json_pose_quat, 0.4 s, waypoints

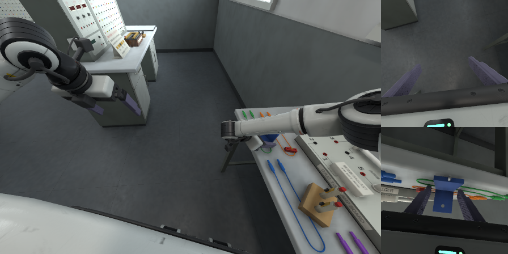R 569 -255 17, 41 -76 -50, 88 47 1, 70. L 429 342 190, 41 7 -91, 18 -98 0, 128. Base. Head 12 48. Camera 146 17 494, 65 14 -75, 21 -98 0
{"right": {"position": [0.569, -0.255, 0.017], "rotation": [0.431, 0.448, 0.741, -0.254], "gripper": 0.070}, "left": {"position": [0.429, 0.342, 0.190], "rotation": [0.019, -0.973, -0.087, -0.215], "gripper": 0.128}, "base": [0.000, 0.000, 0.000], "head": [0.214, 0.844]}

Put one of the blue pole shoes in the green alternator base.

{"right": {"position": [0.569, -0.256, 0.016], "gripper": 0.030}}
